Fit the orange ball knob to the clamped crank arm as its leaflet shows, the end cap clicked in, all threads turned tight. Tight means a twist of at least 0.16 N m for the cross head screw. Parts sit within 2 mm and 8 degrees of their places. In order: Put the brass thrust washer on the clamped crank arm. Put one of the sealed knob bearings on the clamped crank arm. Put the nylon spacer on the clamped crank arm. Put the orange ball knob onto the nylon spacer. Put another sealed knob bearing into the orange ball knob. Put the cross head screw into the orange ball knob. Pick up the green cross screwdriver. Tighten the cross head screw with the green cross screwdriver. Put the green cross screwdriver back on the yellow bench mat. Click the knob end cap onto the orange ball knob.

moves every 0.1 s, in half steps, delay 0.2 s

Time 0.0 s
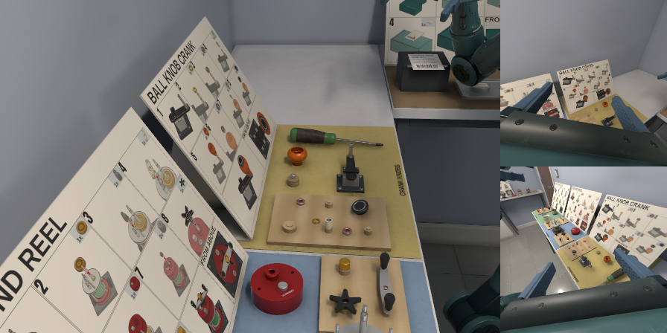C532 R573565491440541431421486560110e630612539 L553536399422525558563523574110e606577317

hold
Re488504494
Re470512485
Re455516478
Re450516474
R501500502e448514471
R500500503e449510470
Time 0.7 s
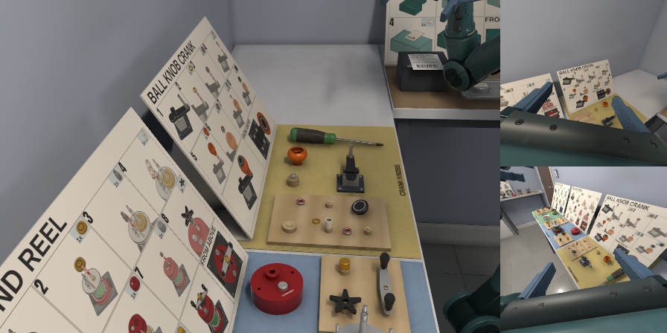C532 R573565491440541431421486560110e625614537 L552536399422525558562523574110e606577317

Re449508470
R491504494502502496460e456500479 L499500491500498500500
R473510480508506490460e475486503 L497500471500492500500
R454518466513510481460e492466527 L495500447500488500500
R441524454516514474460e494444543 L493500434500484500500
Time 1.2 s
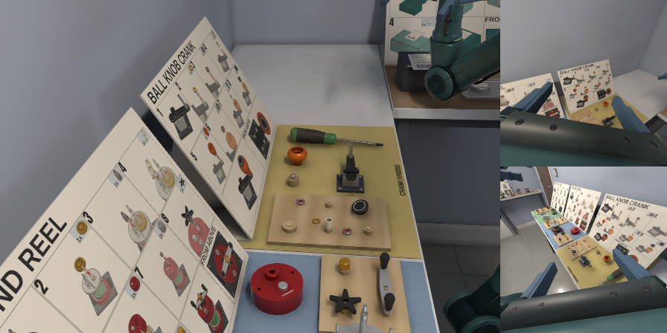C532 R571565490441542432421487560099e612617529 L552536397421525557562523575110e607577317

R435528446519516472460e488426552 L492500430500482500500
R438532446519514472460e482412551 L492500430500482500500
R443534447518514473460e478402545 L493498431500482500500
R448536451514514475465e464418522 L494500436500484500500
R453534455514514478500e438454485 L493500441500486500500
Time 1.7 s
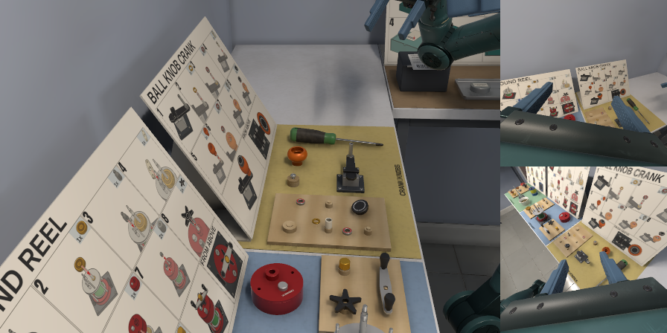C532 R556573477447566447427495568054e608601540 L551536380414525544550523584110e614578310

R453536450514512478500e416488449 L493500441500486500500
R447544435514512478500e401508418 L493500434500484500500
R444554424516512477500e405516403 L495500437500484500500
R446558420514514475500 L497500453500488500500
R452560421514514475500 L496500473500492500500
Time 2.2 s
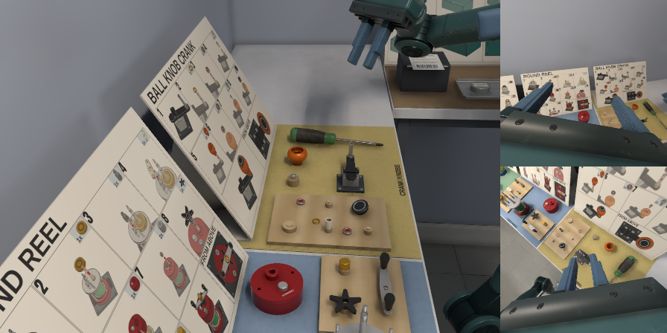C532 R543583462458583463434500575023e591590533 L549536363408525532538524590110e622579304

R458562422517512476500 L498500490
R458564419517512476500
R460566418514512475500
R461566420514514475500
R463564419514512475500e468478413
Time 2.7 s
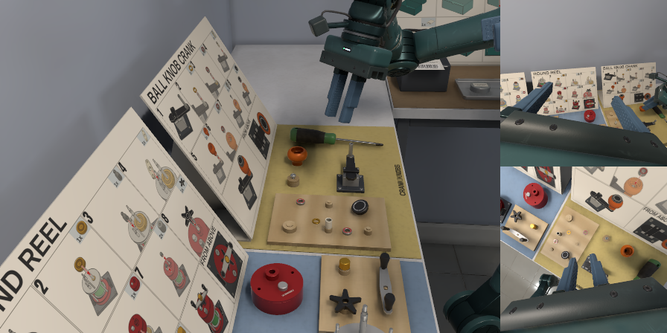C532 R531599441475595482443501582023e573592508 L548536358407525527533524591110e626579302

R466564424514512478500e472462425
R468562434512512479500e477456433
R477556453510510483500e485466444
R486546473506506488500e494482463
R494534487501504492500
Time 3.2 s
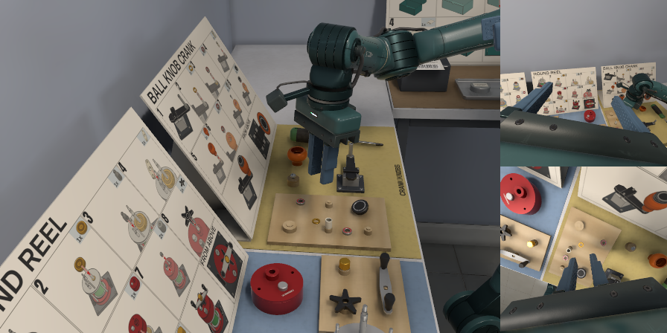C532 R522616422495600497453500588023e565585486 L548536358407525527533524591110e625579302

R498522494499502496500
R502512499500502497500
hold
hold
hold
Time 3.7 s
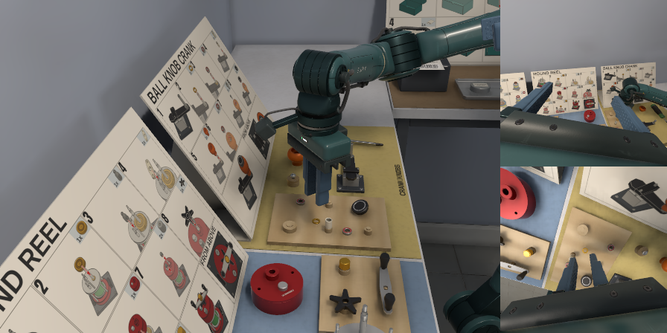C532 R521622420500600500456500590023e564583480 L548536358407525527533524591110e626579302

R500516503
R500532503
R501538504
R501530504
R500520503
R498510501
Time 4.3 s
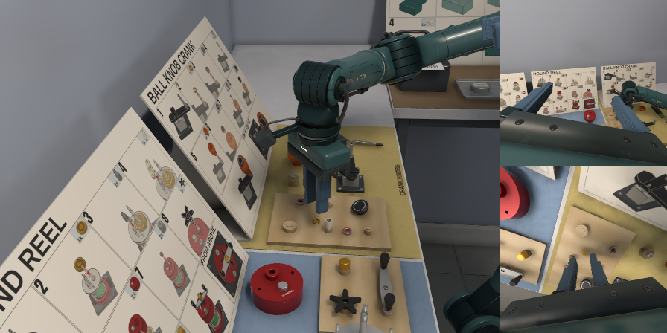C532 R521627420500600500456500590023e565585480 L548536358407525527533524591110e626579302

hold
hold
hold
R500512500
R500524500
R503526500
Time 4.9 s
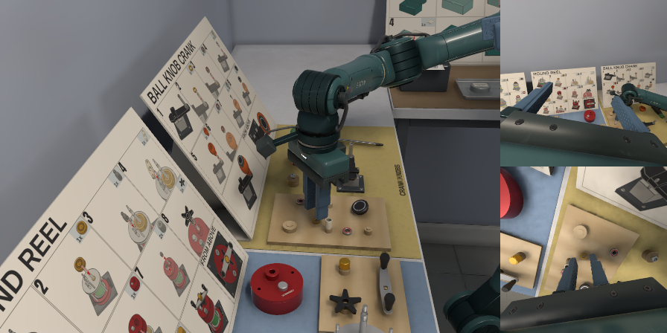C532 R521630421500600500456500590023e565587481 L549536358407525527533524591110e626579302

R502520499
R500512500
R500508500
hold
hold
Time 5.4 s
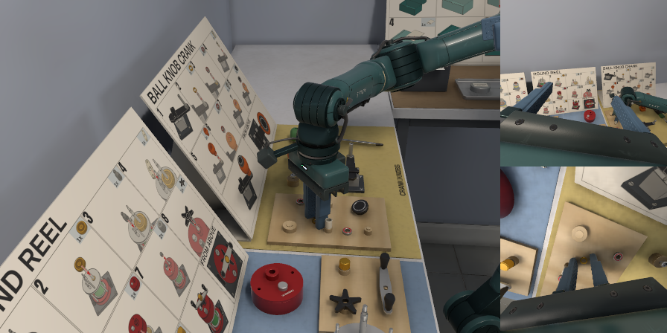C532 R521635421500600500456500590023e566589481 L549536358407525527533524591110e626579302

R500504500500500500497
R500504500499500498496
hold
R500504500500500500497
hold
R500504497498500501497
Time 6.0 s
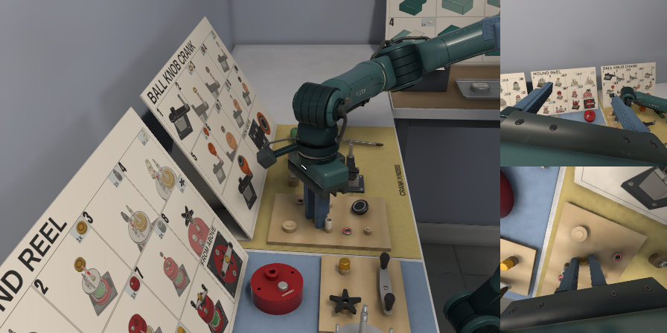C532 R521635421500600500456500590020e566589481 L549536358407525527533524591110e626579302

hold
R502504499499500498497
hold
hold
hold
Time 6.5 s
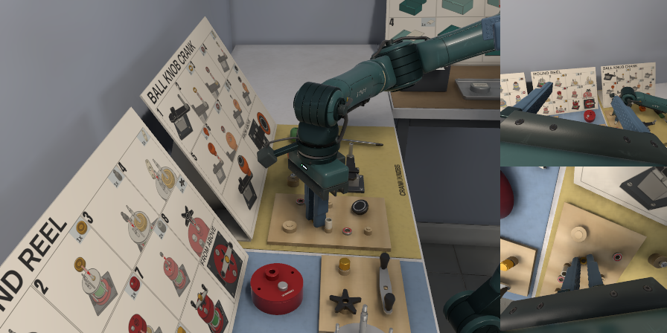C532 R521635421500600500456500590013e566589481 L549536358407525527533524591110e626579302

hold
R501482502500504500500
R507458510500508500500
R520444535500512500500
R535448561500514500500e502480577
R544458579500516500500e508466602
R546466583500516500500e514458603
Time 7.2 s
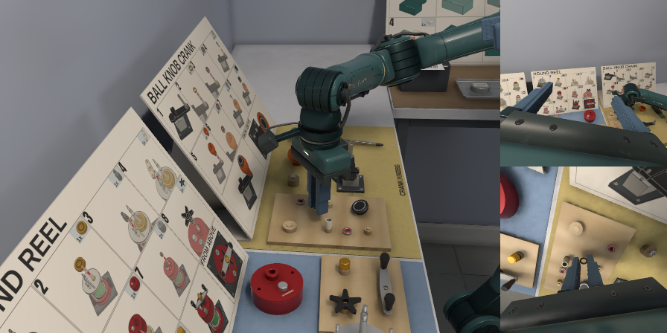C532 R523628424500600500460500592013e566587485 L549536358407525527533524591110e626579302

R550470585500516497500e523464599
R551472586500514497500
R551480586500514497500
R549490583500514497500
R541502572499514498500
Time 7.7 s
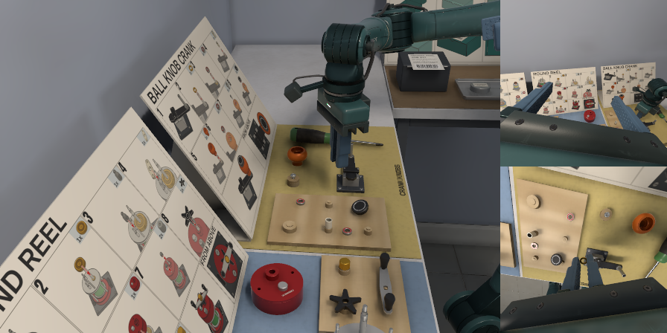C532 R535619445499600500473500596013e570579511 L549536358407525527533524591110e625579302

R534510559500512500500
R525510543502508499500
R518508529502504499500
R509506516
R504504509
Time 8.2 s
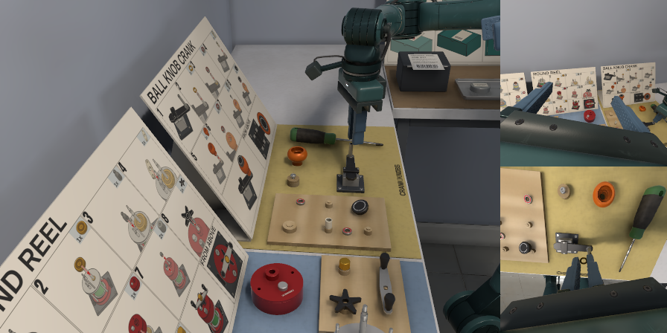C532 R545619462500600500484500599013e581578528 L549536358407525527533524591110e625579302

hold
R501502502500502500500
hold
R500500500
hold
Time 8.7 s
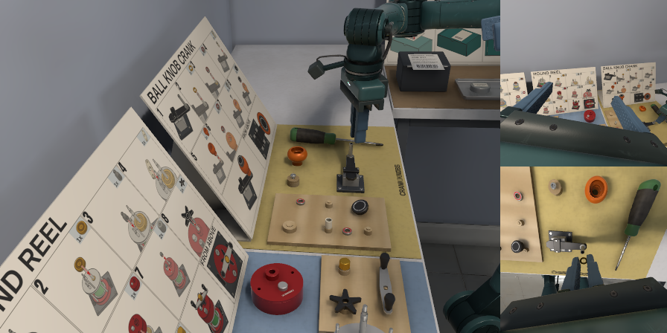C532 R546620465500600500485500599013e583578530 L549536358407525527533524591110e625579302

R493500500
R484502499
R484504499
R489506498
R494506499
R497508500
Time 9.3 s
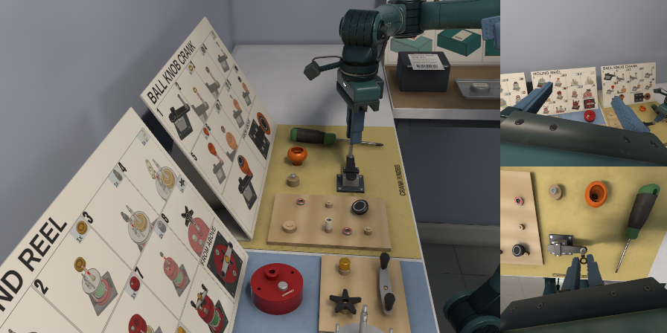C532 R544620465500600500486500599013e582579529 L548536358407525527533524591110e625579302

R500508500
R500506500
R500504500
R500504500
R500504500
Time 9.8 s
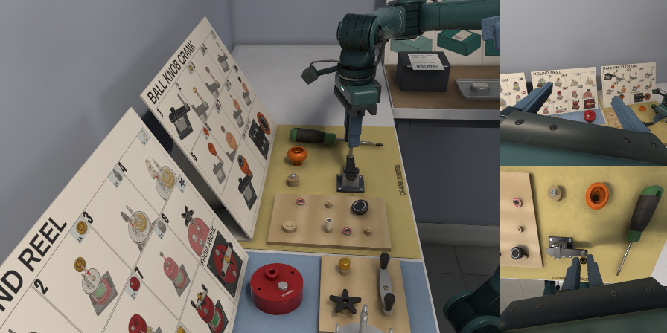C532 R543622465500600500486500599013e582579529 L549536358407525527533524591110e625579302

hold
hold
hold
R500512500
R500522500
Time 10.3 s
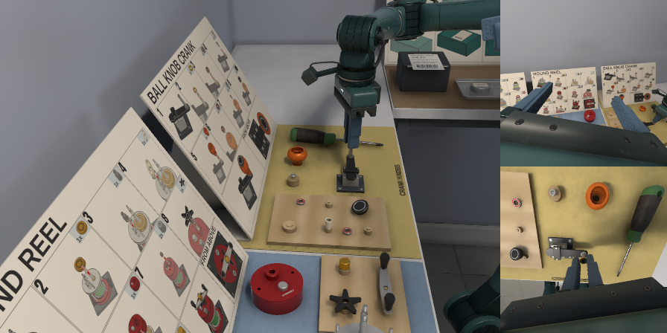C532 R543623465500600500486500599013e582579529 L548536358407525527533524591110e625579302

R500526500
R500522500
R500516500
R500510500500500500509
hold
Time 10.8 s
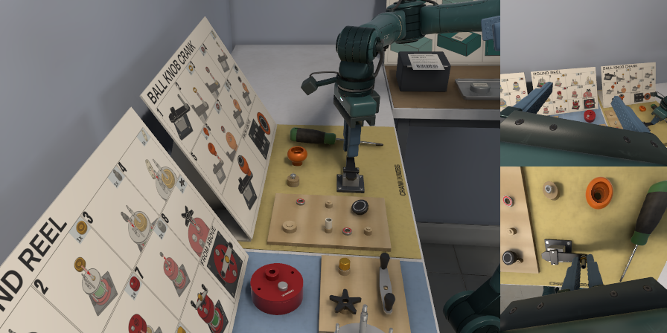C532 R543628465500600500486500599013e583581529 L549536358407525527533524591110e625579302

hold
hold
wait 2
R500474500500494503500
R498450494497490507503
R494444470495486511500
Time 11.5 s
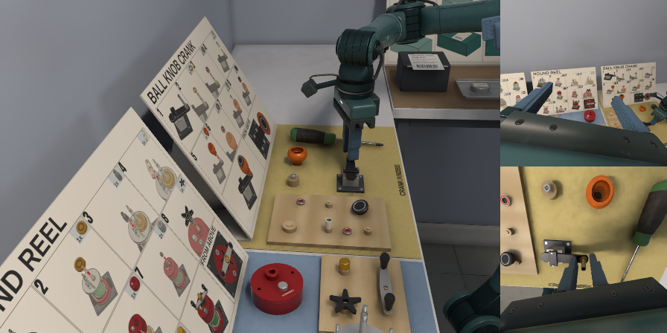C532 R543628465500600500485500599022e583582529 L548536358407525527533524591110e625579302

R489456442495482513500
R486482414494480516500
R485504398494480516500
R483516392493482515500
R482516391493482515500
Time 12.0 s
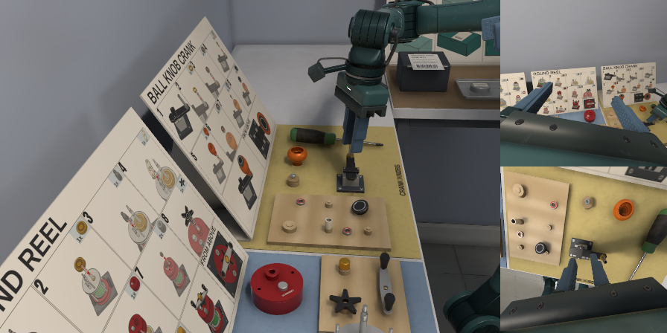C532 R541619451489599495470502596025e578580523 L549536358407525527533524591110e625579302

R484516394494480516500
R484516394494480516500
R484520408495484513500
R484524425495486511500
R487526450497490510500
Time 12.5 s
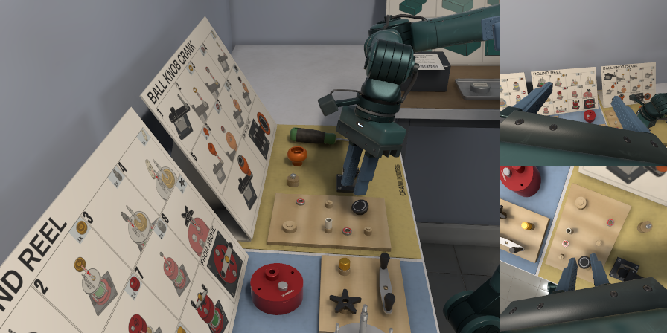C532 R537623423477597487454501589025e569584504 L549536358407525527533524591110e625579302

R489526471496492508500
R492518489
R495512496498498501500
hold
hold
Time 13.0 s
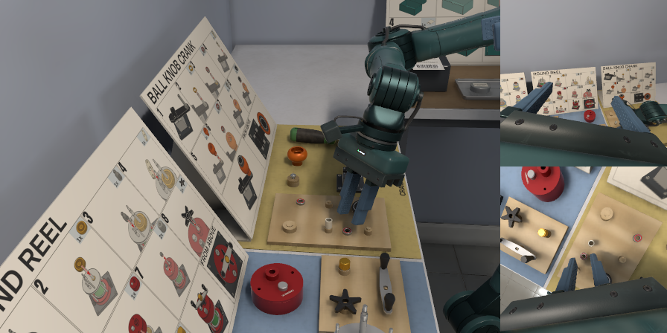C532 R534628413473595483447500585025e567587496 L549536358407525527533524591110e625579302

hold
R496512498
R492524496
R492526496
R495518496
R498512497
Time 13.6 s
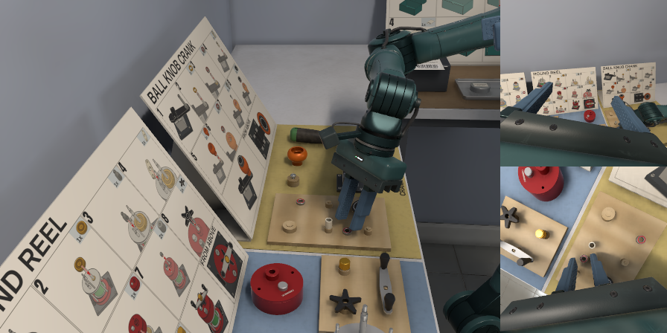C532 R533631413473595483447501585025e567588495 L549536358407525527533524591110e625579302

R499508498
hold
hold
R500500500500500500497
hold
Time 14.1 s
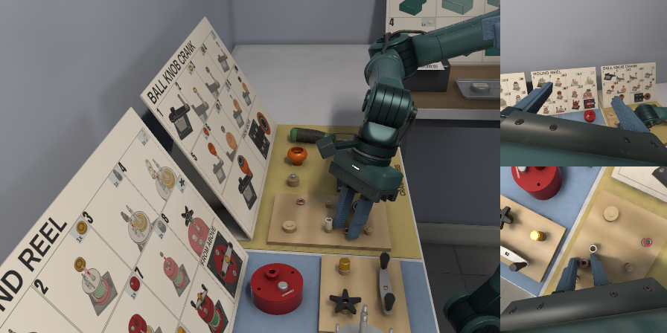C532 R532634412473595482447500585025e568589494 L549536358407525527533524591110e625579302

R500500500500500500497
hold
R500500500500500500497
hold
R500500500500500500497
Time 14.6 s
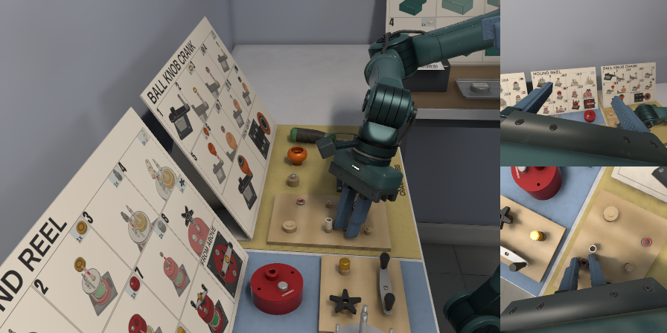C532 R532634412473595483447500585019e568589494 L549536358407525527533524591110e625579302

hold
R500500500500500500497
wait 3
R501476504500504500500e495482503
R505452514500510500500
R511444544500516500500
R520454574500518500500
